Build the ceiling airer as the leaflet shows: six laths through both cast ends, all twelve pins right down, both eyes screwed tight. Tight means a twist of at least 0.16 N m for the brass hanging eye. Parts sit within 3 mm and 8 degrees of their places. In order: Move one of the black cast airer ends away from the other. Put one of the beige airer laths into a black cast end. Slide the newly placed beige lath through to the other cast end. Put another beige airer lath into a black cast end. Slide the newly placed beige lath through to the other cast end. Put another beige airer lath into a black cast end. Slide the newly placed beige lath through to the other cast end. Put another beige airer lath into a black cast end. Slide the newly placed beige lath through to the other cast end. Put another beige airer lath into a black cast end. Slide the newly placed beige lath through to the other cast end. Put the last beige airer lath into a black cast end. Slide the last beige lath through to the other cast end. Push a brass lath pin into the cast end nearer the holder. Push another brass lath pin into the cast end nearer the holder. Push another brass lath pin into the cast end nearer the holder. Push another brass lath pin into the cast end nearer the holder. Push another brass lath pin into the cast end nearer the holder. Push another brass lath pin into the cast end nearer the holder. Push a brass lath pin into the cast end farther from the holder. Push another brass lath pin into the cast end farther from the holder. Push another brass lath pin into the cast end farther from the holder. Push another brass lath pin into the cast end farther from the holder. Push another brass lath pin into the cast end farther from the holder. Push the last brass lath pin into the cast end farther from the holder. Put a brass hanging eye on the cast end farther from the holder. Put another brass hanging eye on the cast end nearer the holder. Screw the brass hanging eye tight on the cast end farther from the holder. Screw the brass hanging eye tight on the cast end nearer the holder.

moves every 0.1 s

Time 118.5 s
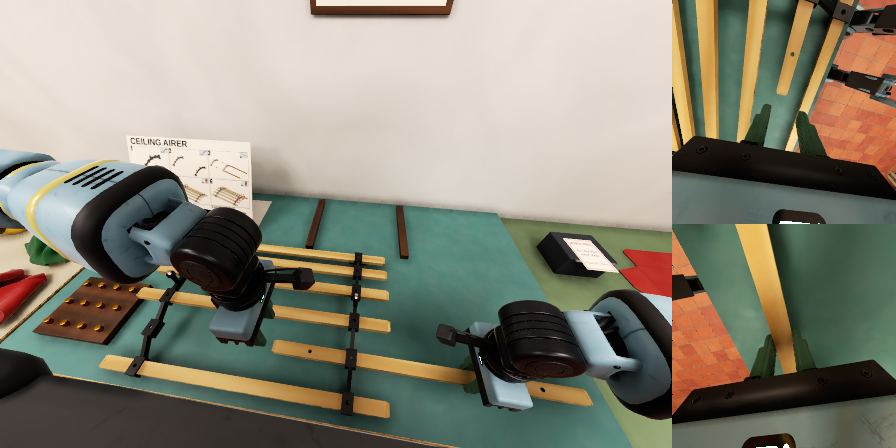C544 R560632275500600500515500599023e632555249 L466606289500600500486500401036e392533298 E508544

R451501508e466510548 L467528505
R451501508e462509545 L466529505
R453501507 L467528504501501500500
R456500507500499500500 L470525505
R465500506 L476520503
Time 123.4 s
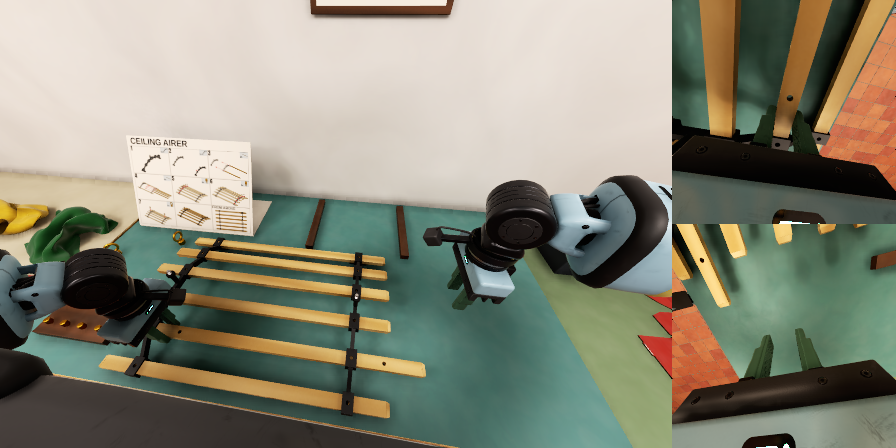C544 R559606304500600500514500599032e623544262 L406632298500600500483500401023e354550249 E508544

L490500502
hold
R500500500
L500500500
L500500500500500500510
hold
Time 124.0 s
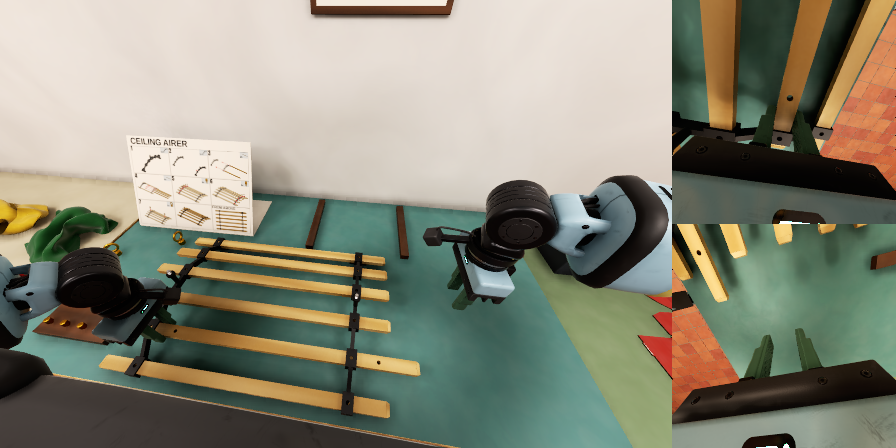C544 R559606304500600500514500599032e623544262 L404632299500600500483500401031e353550247 E508544

hold
hold
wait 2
L508500499
L518500497
L525500497
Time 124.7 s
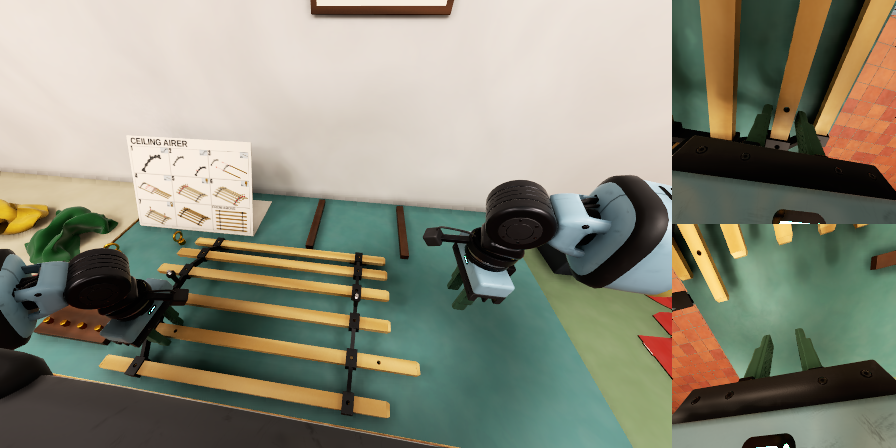C544 R559606304500600500514500599032e623544262 L409632298500600500483500401033e354550250 E508544

L527500496
L524500496
L518500497
L510500499
hold
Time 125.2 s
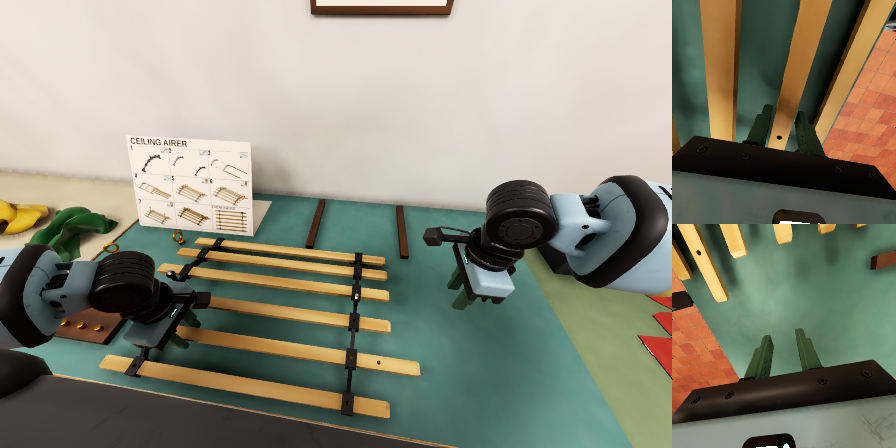C544 R559606304500600500514500599032e623544262 L419632297500600500483500401033e357549258 E508544

hold
hold
L500500500500500500467
hold
hold
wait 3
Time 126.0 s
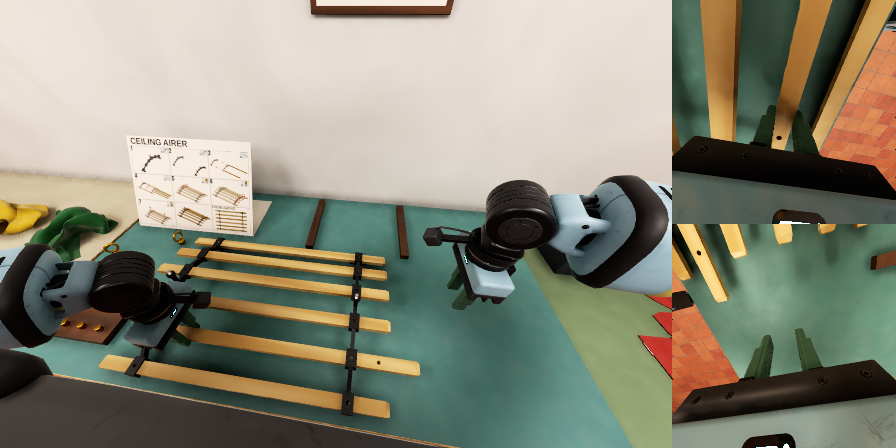C544 R559606304500600500514500599032e623544262 L419632297500600500483500401023e357549259 E508544

L491500501
L482500502
L477500503
L477500503
L478500503
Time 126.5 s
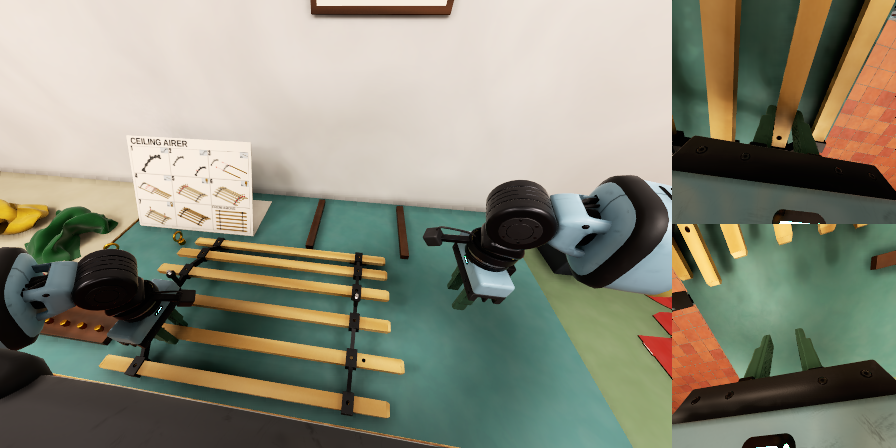C544 R559606304500600500514500599032e623544262 L410632298500600500483500401023e354550251 E508544

L481500503
L489500501
hold
hold
L500500500
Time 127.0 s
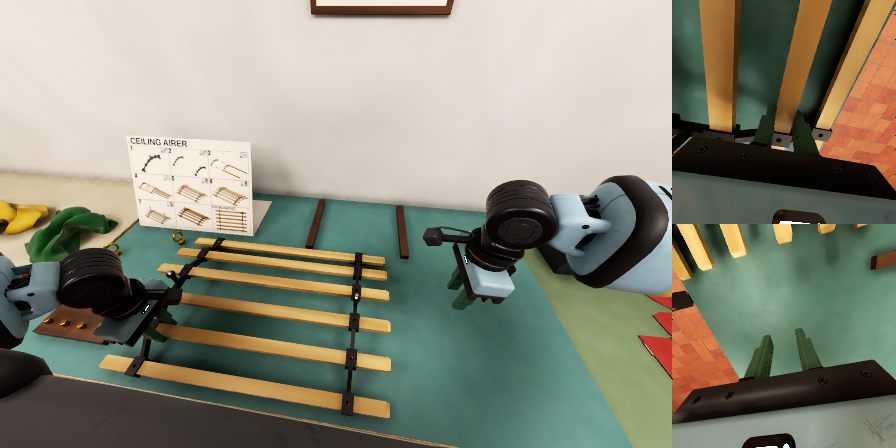C544 R559606304500600500514500599032e623544262 L405632299500600500483500401023e353550247 E508544

L500500500500500500511
hold
hold
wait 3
R496500500500504500512
R491500501500508500500
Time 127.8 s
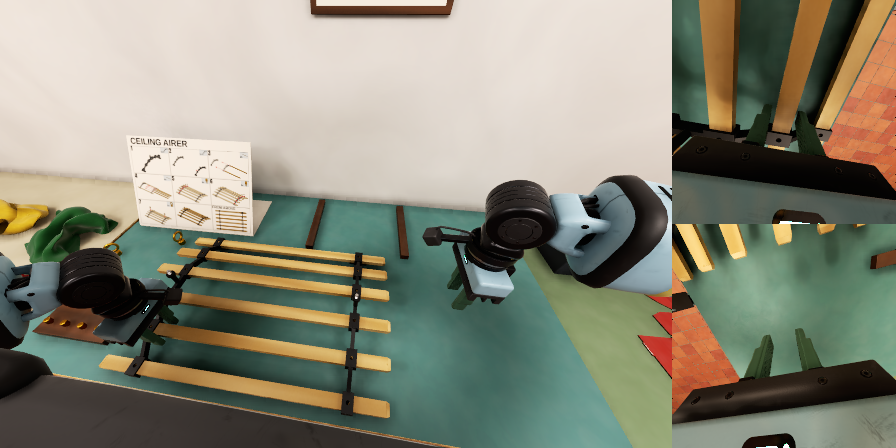C544 R559606304500600500516500599033e623544263 L405632299500600500483500401034e353550247 E508544

R486500502500512500500
R483499502500516500500
R481499501500517500500
R481499501500518500500
R481500502500518500500
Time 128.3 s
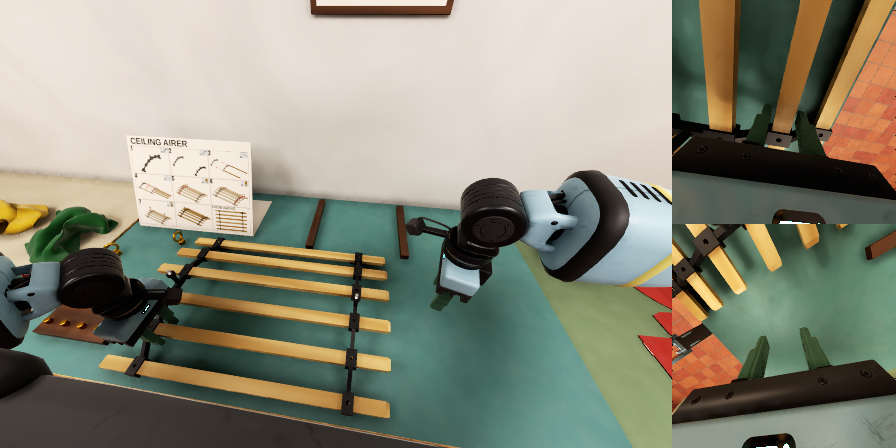C544 R550605305500600500544500590044e617544269 L405632299500600500483500401034e353550247 E508544

R480500502500518500500
R480499502500518500500
R480499502500518500500e485496512
R480499502500518500500
R481499501500517500500
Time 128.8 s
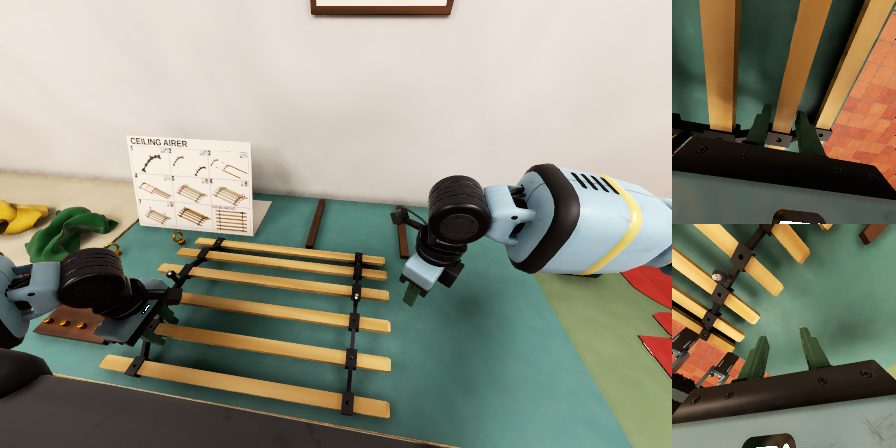C544 R539605306500600501571500570044e609543276 L405632299500600500483500401034e353550247 E508544

R481500501500518500500
R480500502500518500500
R480499502500518500500
R480499502500518500500
R480499502500518500500
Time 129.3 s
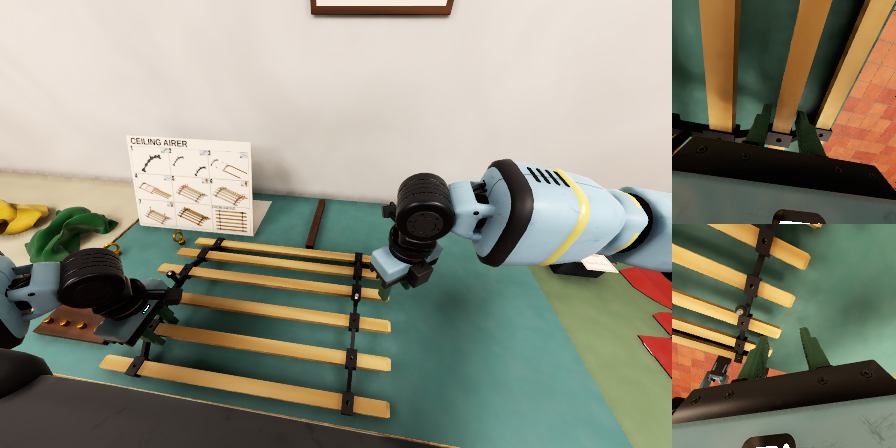C544 R528605307500600500591500542044e600544282 L405632299500600500483500401034e353550247 E508544

R481499502500518500500
R481499502500517500500e483497508
R480500501500517500500e482497508
R480499502500518500500e483498507
R481500502500518501500
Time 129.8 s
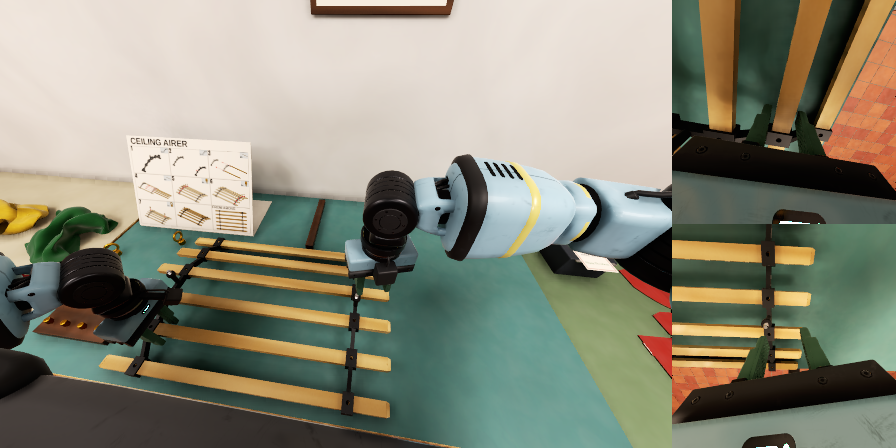C544 R518604308501600500600499510044e590543287 L405632299500600500483500401034e353550247 E508544

R483500501500517501500
R486502501500515500500
R489504501500510500500
R492507501500506500500
R495505500
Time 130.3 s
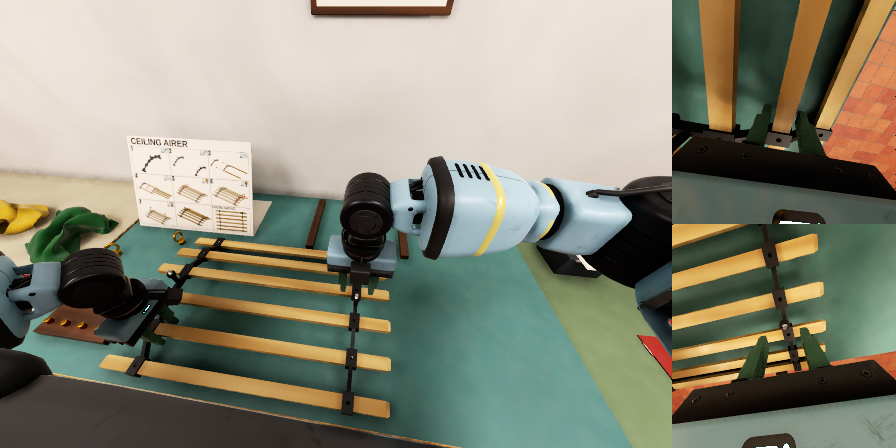C544 R510606309500600500599500486044e584545289 L405633299500600500483500401034e353550247 E508544

R498502500
hold
hold
R502508501
R504516501
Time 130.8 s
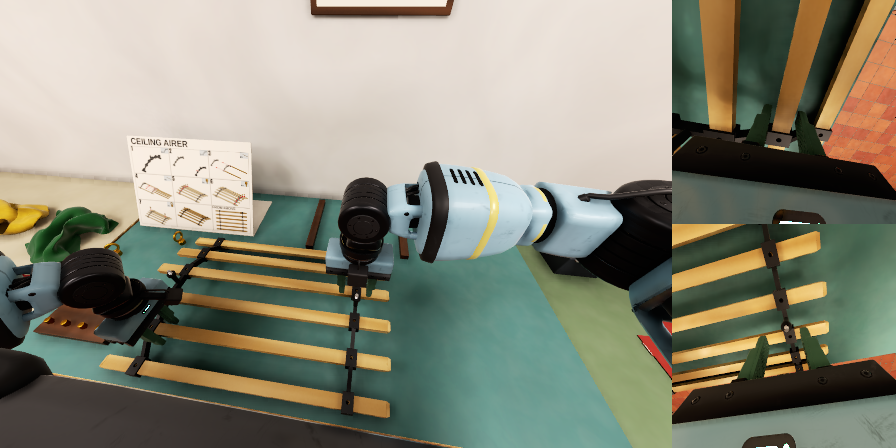C544 R510609309500600500599500486044e584546289 L405633299500600500483500401034e353550247 E508544

R503520501500499500500
R502520501
R501519500
R500515500e499505500
R500509500
